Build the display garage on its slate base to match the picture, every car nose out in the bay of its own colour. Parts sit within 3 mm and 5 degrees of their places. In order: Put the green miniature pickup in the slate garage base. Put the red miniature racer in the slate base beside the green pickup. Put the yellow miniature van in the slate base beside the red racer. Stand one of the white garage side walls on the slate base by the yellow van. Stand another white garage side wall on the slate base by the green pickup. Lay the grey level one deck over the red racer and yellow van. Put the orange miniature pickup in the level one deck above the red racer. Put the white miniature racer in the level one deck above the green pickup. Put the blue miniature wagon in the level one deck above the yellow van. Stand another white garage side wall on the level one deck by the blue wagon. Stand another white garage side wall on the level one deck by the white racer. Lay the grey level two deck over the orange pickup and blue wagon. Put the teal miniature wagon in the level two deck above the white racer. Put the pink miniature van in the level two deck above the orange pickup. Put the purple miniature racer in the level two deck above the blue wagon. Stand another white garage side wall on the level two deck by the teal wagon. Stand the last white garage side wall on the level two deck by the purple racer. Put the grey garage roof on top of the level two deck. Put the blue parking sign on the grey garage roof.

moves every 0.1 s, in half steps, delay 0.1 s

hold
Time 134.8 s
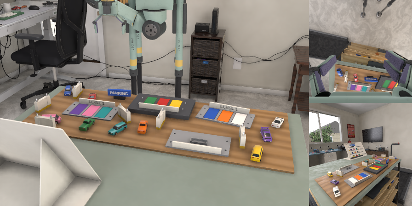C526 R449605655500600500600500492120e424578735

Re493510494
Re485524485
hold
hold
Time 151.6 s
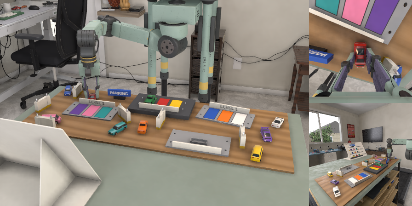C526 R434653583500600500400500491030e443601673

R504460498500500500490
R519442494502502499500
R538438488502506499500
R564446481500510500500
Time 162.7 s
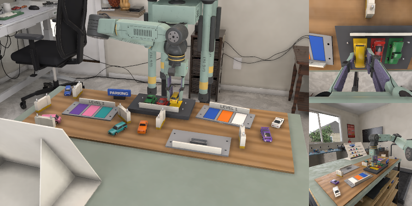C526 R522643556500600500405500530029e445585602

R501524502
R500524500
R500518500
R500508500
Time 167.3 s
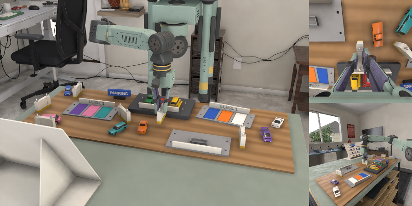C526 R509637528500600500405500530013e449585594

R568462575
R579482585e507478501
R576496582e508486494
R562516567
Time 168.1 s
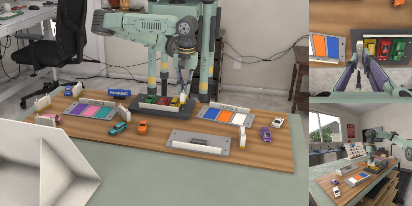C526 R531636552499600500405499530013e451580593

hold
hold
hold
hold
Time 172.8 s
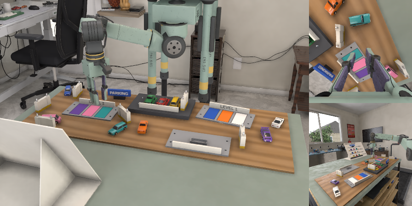C526 R447633532501600501426501433028e438590620

R374506468499454503500
R374506468499456503500
R379506468499458503500
R396506474499464503500
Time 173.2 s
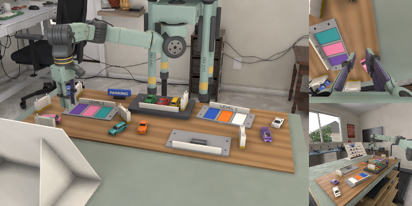C526 R421634526501600501450501413028e439593612

R416504478497470503500
R442502482498478505500
R464500488500486504500
R485498491
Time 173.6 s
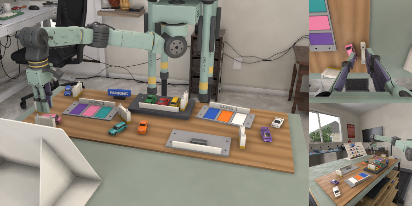C526 R403635522501600500471501404028e443594599

R494498496499498503500
hold
hold
R502500499
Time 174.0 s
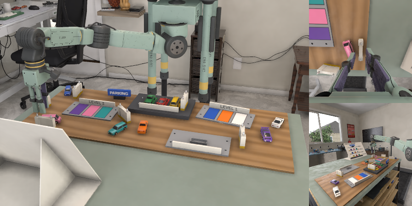C526 R401635521500600500473500404028e443594599

hold
hold
hold
R500512500
R500524500
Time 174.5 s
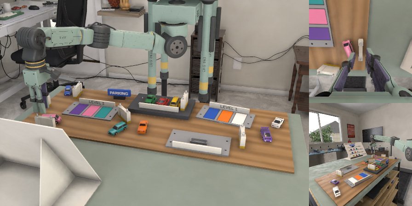C526 R401635521500600500473500404028e443594599

R500538500
R499542498
R500540500
R500532500500500500480
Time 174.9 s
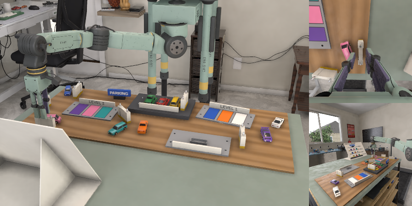C526 R401643521500600500473500404028e442598600

R500520500
R500510500
hold
hold
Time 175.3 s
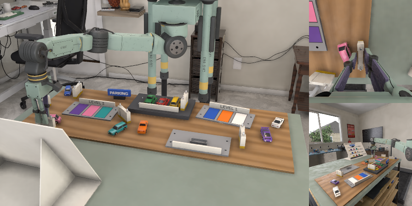C526 R401647521499600500473500404014e441600601

hold
R502480499
R505456502500502500500
R519436509500510500500
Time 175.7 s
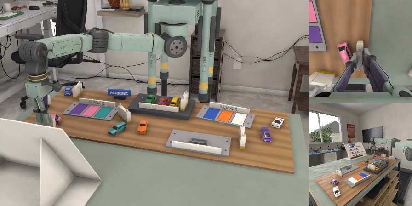C526 R401646521500600500473500404013e441599601

R537434519500520500500
R562444532499534498500
R585454543499546498500
R603470555501554497500
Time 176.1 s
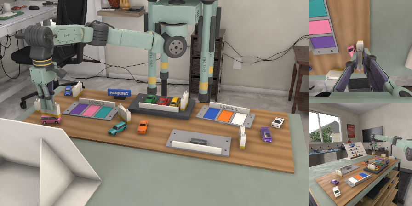C526 R411632526499600499456499410013e439591612

R614480559501560497500
R617490562501562497500
R617496562501562497500
R619498561501564497500
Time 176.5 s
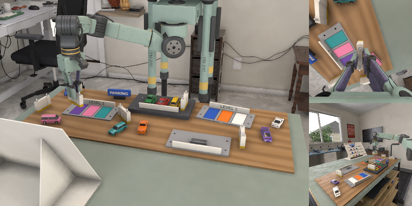C526 R431628536498600499427498432013e438588624

R621500562500566496500
R619502561500564496500
R618506559500562496500
R621516560501564497500
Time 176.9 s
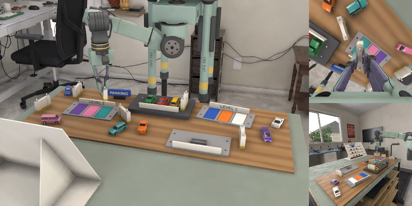C526 R458629550499600499403499476013e440581639

R618526559501562497500e503498521
R602534553501554497500e496512511
R585538543501546497500e498506505
R559530531501532497500e497508499
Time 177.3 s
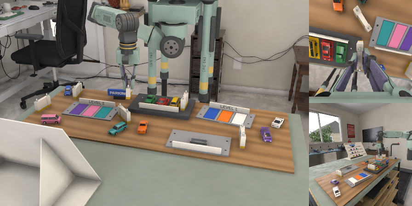C526 R481634562499600500401499516013e440580642

R539518518501520497500e489526490
R518508507501510497500e489524490
hold
hold
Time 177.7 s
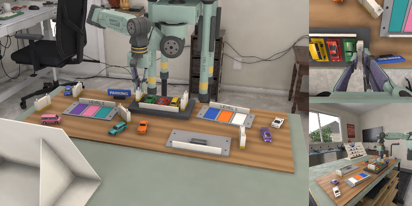C526 R487638565500600500404500529013e439583641

R500500500
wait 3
R500502500499500498500
R498506501498500496500
R498510501499500494500
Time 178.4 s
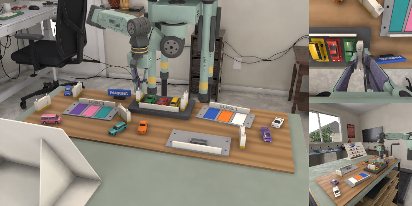C526 R487638565500600500404500529013e439584641

R497510499499500494500
R497510499
R498510501
R501510502
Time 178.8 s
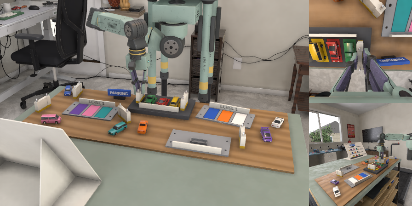C526 R487640565504600500404504529013e438587643

R500508500
R500506500
R500504500
hold
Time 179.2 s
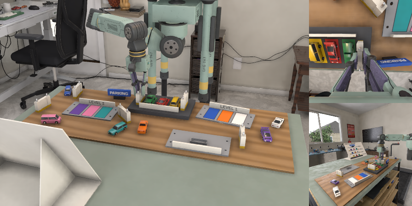C526 R487642566504600500404504529013e438587643

hold
R500502500500500500510
R500502500500500500509
hold
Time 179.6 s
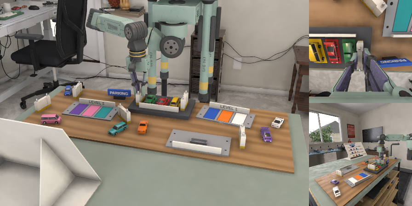C526 R487642566503600499404503529017e438587643

hold
hold
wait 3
R500484500
R500468500
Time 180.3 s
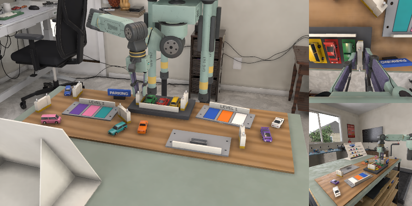C526 R487642566504600500404504529022e438587643

R500456500
R502454499502498499500
R512462497502494499500
R528472494500486500500
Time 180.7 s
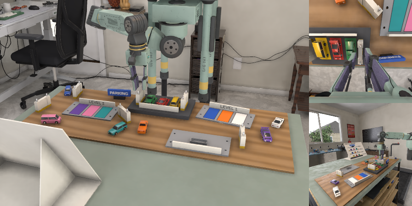C526 R487633565504600500404504528022e439583642

R557488490500474500500
R579496487501464502500
R604500483501454502500
R616500481500446500500
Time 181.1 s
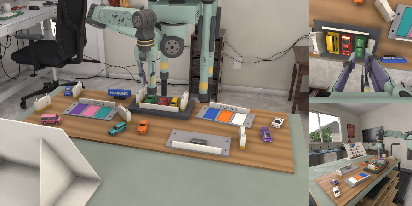C526 R498630564503600501401503512022e440581633

R624500478498442501500e525498364
R626502477498442501500e536518349
R628504478500442500500e551514348
R626506479500444500500e567500365
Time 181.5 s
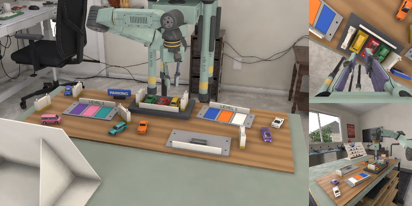C526 R522630559501600501404501473022e445579606

R626510479497442499500
R624518478497442499500
R623526476499442498500
R624532478499444498500
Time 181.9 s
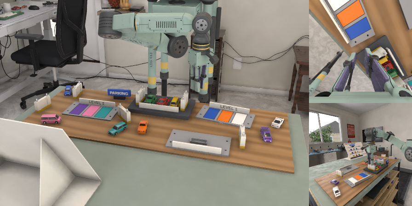C526 R548633555500600501423501437022e462579579

R607532481497452499500
R591530484497458499500
R562522488497472499500
R538514492499482498500
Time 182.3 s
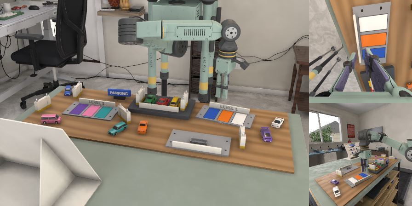C526 R573640551499600501453500412022e485581560

R515506495
R503502497499498498500
R499500498
hold
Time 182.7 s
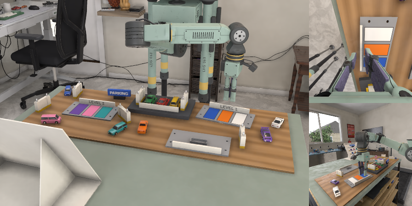C526 R576641551499600501457500410022e487582559

hold
R499510498
R499524498
R497538499
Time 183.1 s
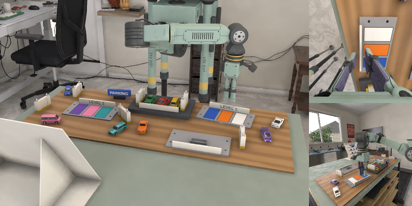C526 R576643550500600500457500410022e486583559

R498542501
R500538500
R500532500500500500478
R500520500
